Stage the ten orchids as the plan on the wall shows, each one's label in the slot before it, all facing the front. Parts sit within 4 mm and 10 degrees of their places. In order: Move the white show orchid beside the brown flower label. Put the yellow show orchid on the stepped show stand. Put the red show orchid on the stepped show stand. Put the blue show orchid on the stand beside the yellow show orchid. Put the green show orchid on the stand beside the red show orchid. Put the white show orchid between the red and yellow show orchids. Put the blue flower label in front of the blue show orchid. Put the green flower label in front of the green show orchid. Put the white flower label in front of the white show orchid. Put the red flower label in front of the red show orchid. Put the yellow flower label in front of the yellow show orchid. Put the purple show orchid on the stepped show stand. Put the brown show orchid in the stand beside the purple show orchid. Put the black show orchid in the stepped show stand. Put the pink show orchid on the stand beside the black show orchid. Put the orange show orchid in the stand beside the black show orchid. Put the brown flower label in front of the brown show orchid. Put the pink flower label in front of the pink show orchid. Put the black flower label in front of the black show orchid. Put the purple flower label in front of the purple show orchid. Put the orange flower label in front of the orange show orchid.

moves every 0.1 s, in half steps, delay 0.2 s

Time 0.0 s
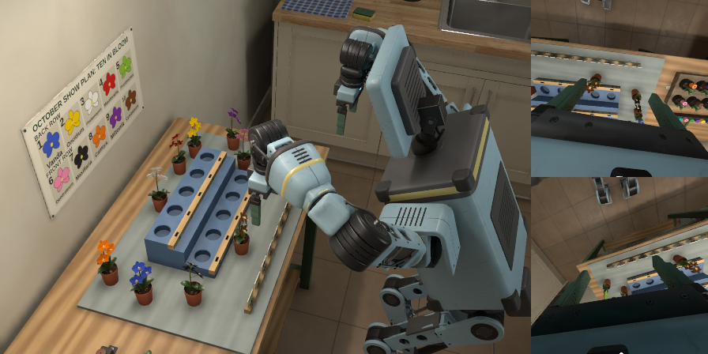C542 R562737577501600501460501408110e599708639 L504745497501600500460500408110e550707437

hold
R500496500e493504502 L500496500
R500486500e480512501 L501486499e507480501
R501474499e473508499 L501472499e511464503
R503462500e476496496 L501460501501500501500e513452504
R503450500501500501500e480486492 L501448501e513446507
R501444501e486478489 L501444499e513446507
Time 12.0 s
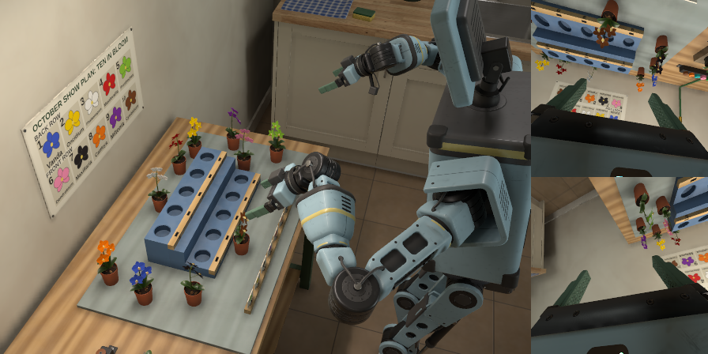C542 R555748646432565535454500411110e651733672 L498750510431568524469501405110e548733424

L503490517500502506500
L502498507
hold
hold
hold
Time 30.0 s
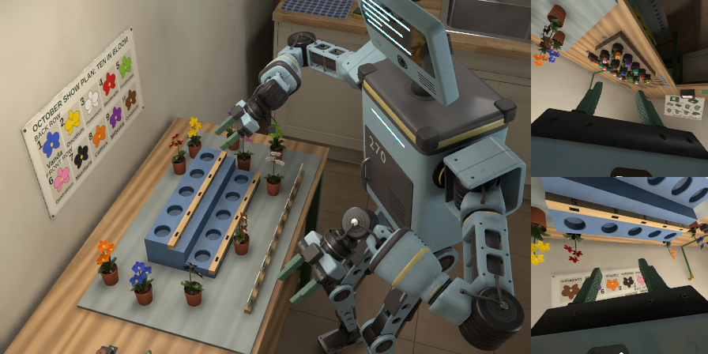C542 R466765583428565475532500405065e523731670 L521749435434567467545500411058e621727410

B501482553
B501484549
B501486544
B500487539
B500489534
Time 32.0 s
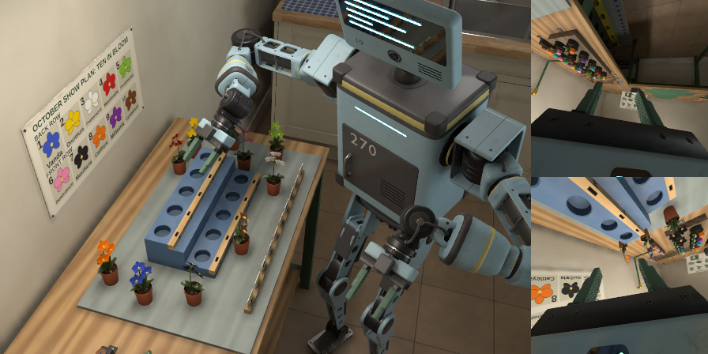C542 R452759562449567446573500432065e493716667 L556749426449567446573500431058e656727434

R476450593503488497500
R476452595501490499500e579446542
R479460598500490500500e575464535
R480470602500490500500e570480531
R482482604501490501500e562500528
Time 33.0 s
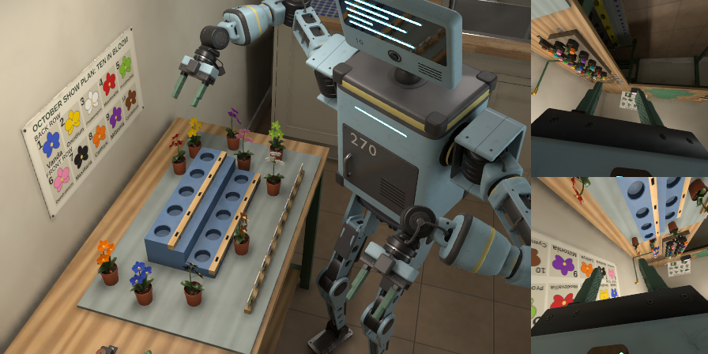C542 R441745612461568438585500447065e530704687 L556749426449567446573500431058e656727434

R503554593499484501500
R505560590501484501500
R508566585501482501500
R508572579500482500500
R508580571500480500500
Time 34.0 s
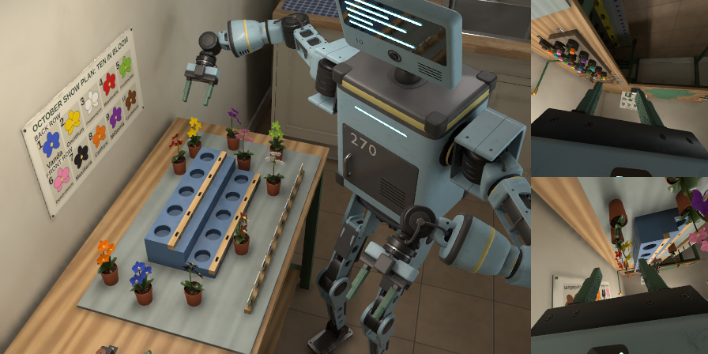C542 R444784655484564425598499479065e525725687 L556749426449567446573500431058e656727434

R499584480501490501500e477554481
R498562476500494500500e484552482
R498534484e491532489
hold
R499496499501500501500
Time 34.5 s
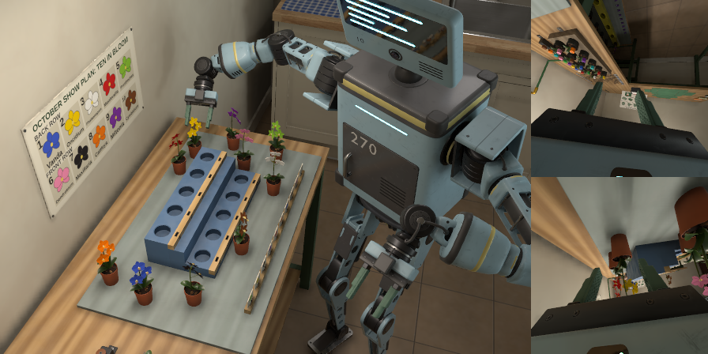C542 R443804652491564424599500488065e518738682 L556750426449568447573500431058e656728434

hold
R500496500
R500472497500504500500
R501442496500510500500
R505418489500514500500
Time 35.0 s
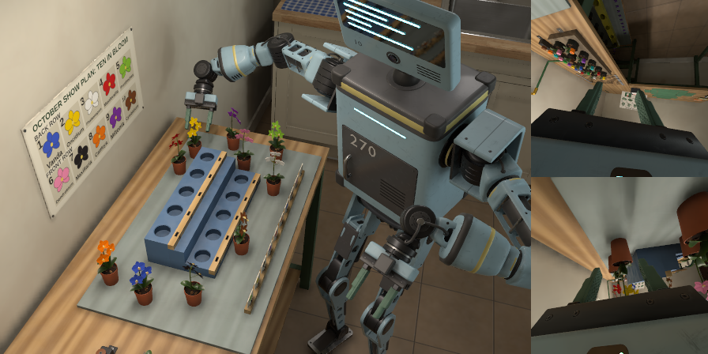C542 R443803651490564424599500488065e520737683 L556749426449567446573500431058e656727434

R509404479501516499500
R512404464501516499500
R513410452503514500500
R515420437503514500500
R516428427501512499500
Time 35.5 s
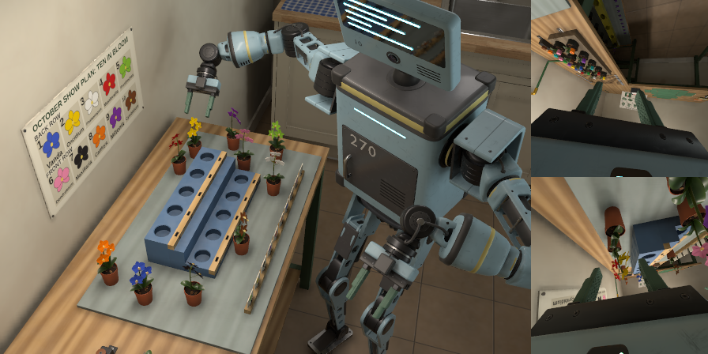C542 R445780645481566427597500474065e533727689 L556749426449567446573500431058e656727434

R515440418501510499500
R512450409501510499500
R510460402500508500500
R508466401500508500500
R506472398501508499500e460476493
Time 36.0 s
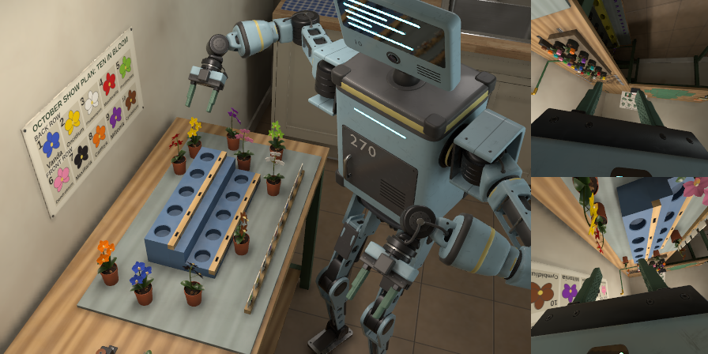C542 R450763624473569432593500464065e535718690 L556749426449567446573500431058e656727434

R504476397501506499500
R503480395499506499500
R504488397499506499500
R503484395500508500500
R503486395500508500500
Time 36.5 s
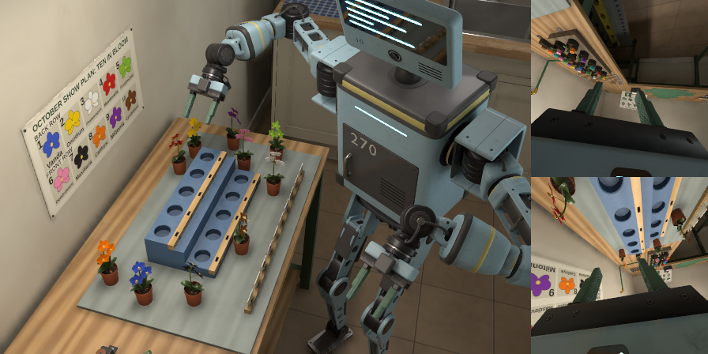C542 R451757596470570435591500458065e521711685 L556749426449567446573500431058e656727434

R505490395499510499500
R505490395499512499500
R507492397499514499500
R510494396497516500500
R513494396496522502500
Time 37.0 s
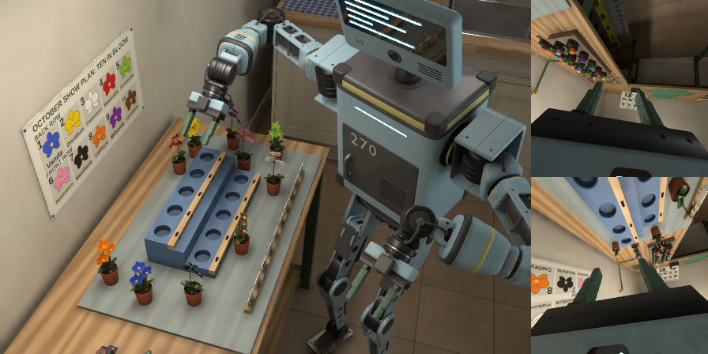C542 R453754568464570438587500450065e499714672 L556749426449567446573500431058e656727434

R515494399496526502500
R518490402496530502500e422524388
R520488406496534502500
R518484423499530501500
R514488444500522500500
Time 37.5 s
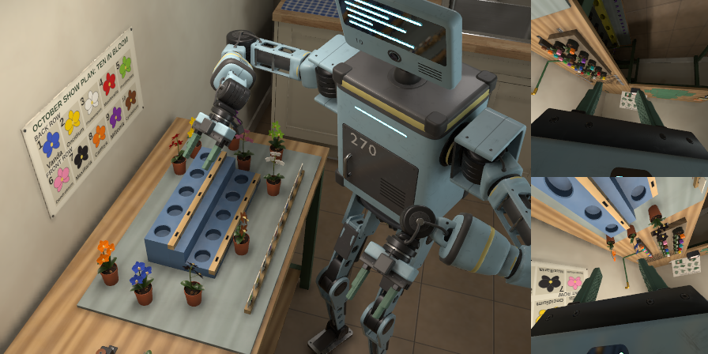C542 R457752541449568446573500432065e477722643 L556749426449567446573500431058e656726434

R506490473499512501500
R501496493
hold
hold
hold
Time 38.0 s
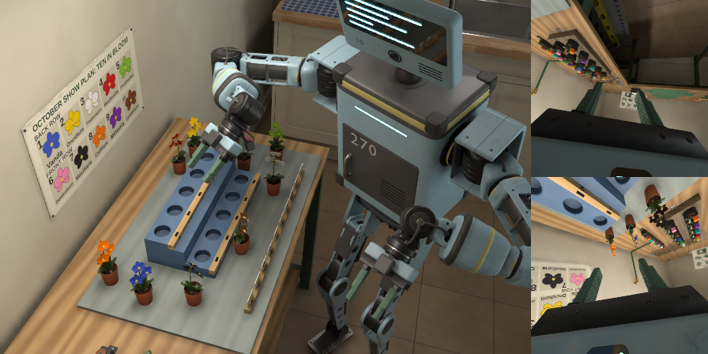C542 R459749531441566454562500422065e472723631 L556749426449567446573500431058e656727434

Re500512497
Re501528493
Re503538491
Re504540493
Re504542490
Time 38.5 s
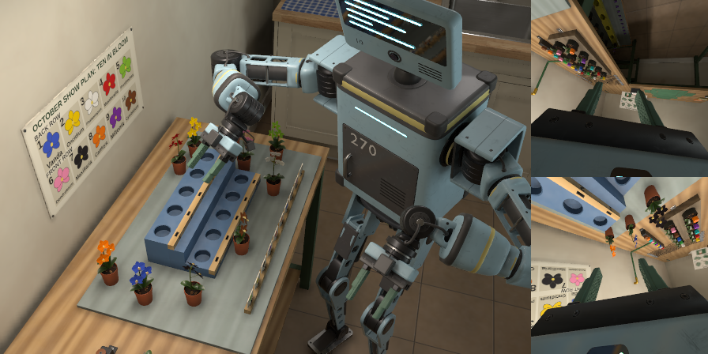C542 R459749531442567453563500422065e473728630 L556749426449567446573500431058e656727434

R500502500e505544489
R500502500501500499500e507544487
Re508544483
Re509548481
R500502500e512548481
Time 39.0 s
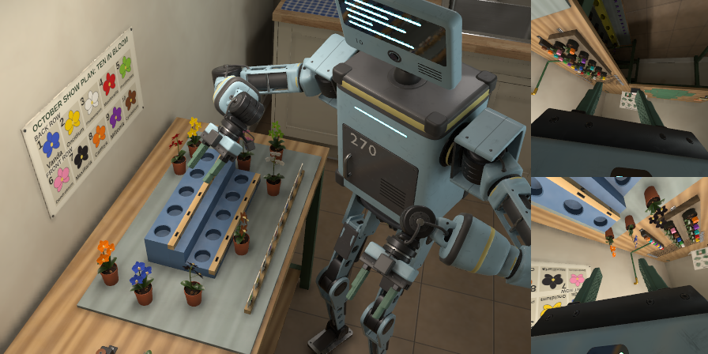C542 R459749531442567453563500422065e474740627 L556749426449567446573500431058e656726434

R499500501e510532487
hold
R500502500
hold
hold
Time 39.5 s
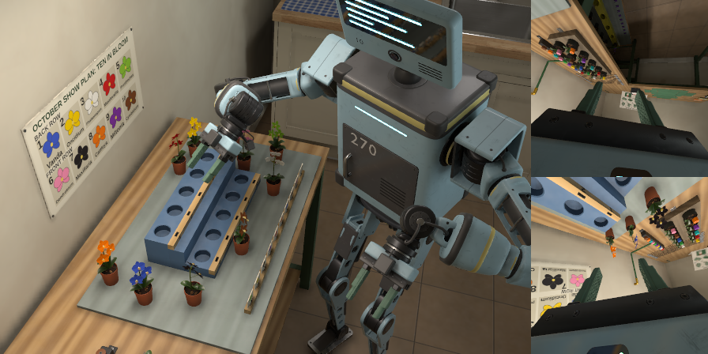C542 R459749531442567453563500422065e476747624 L556749426449567446573500431058e656727434

R494510524497492503500
R486518550496484504500
R480522574496482504500
R476520584495484506500
R473516584495486506500
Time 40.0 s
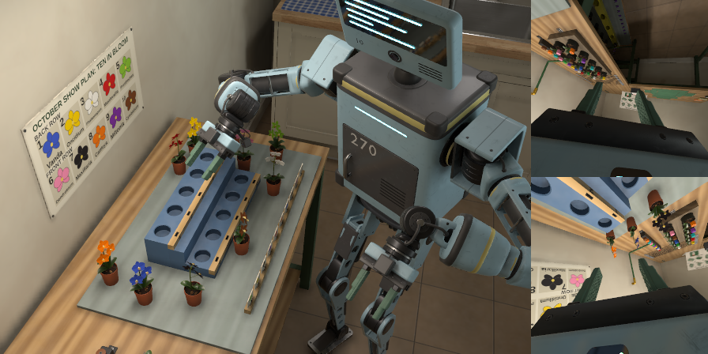C542 R456753540445565447570500428065e480742642 L556749426449567446573500431058e656727434

R475512579497488506500
R477508580499492504500e560342579 Le500502500
R477506588497494503500e570344557
R475504600496494504500e579364544
R479504607497494503500e580392532
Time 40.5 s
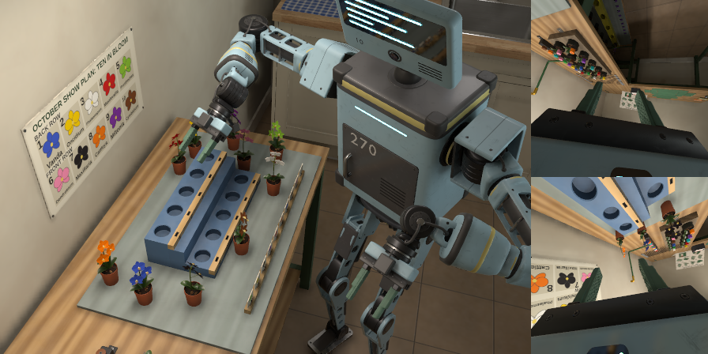C542 R450756563448561440576500435065e497706669 L556749426449567446573500431058e656727435

R485502607496496502500e576420525
R486502605497496503500
R489506605497496503500
R492512605499494501500
R494514602499492501500
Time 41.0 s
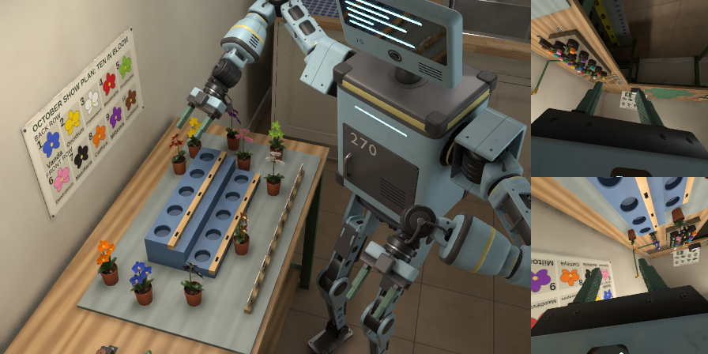C542 R445758595449557436578500438065e516685676 L556749426449567446573500431058e656727435

R497522602499492501500
R499528600499490501500
R500534599499488501500
R503540596499486501500
R504546592499484501500
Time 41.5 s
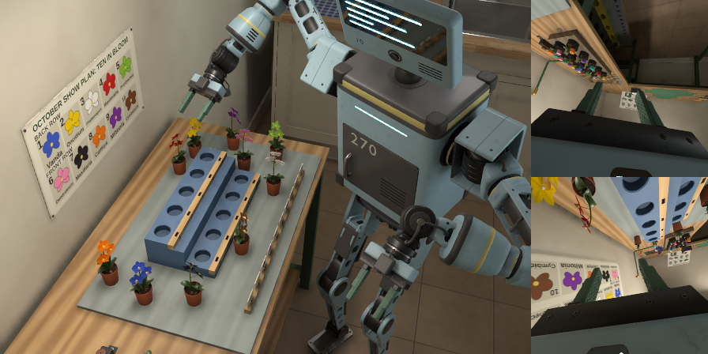C542 R444765622454555430584500446065e523681677 L556749426449567446573500431058e656727435

R505554588499482501500
R505560585499480499500
R505566579499480499500
R506574572499478501500
R505582559499478501500
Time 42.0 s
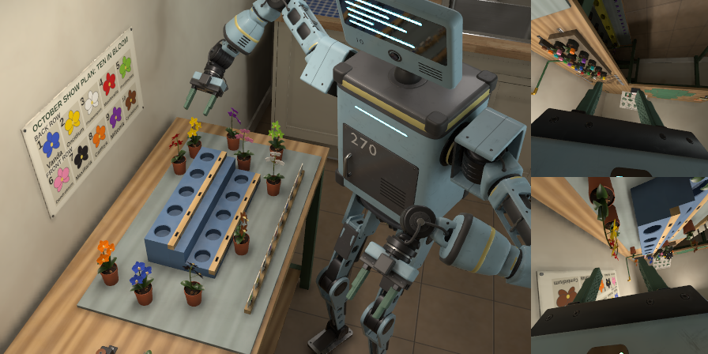C542 R445779644466554423591500460065e515692678 L556749426449567446573500431058e656727435

R501590542499478501500
R498590520499478501500
R496576496497484500500
R495552485500492500500
R497524489500496500500
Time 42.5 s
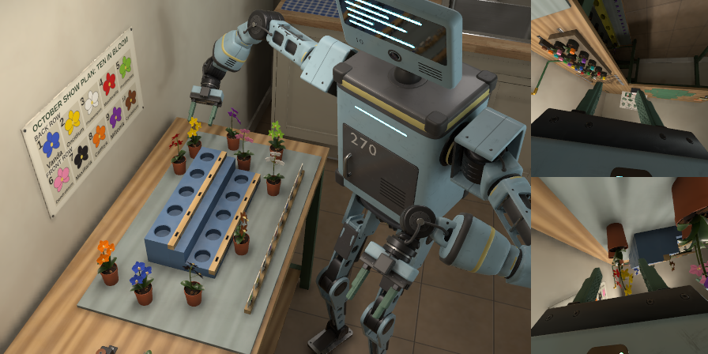C542 R445803652482551416598500479065e500715673 L556749426449567446573500431058e656727435

hold
hold
hold
R494518480500502500500
R487536458
